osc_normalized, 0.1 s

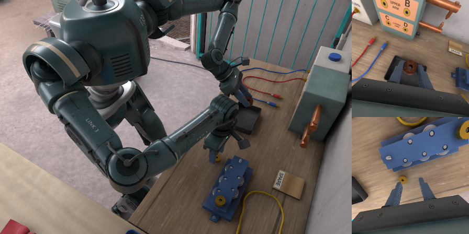R 439 -28 75, 0 0 -100, -7 -100 0, 44. L 440 234 110, 69 14 -71, 19 -98 -1, 35. Base. Camera 596 -517 768, -37 59 -72, 86 52 -2

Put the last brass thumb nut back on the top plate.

[-0.013, 0.048, -0.020, 0.012, 0.001, 0.337, 0.20, 0.000, 0.000, 0.000, 0.000, 0.000, 0.000, 1.00, 0.000, 0.000, 0.000]
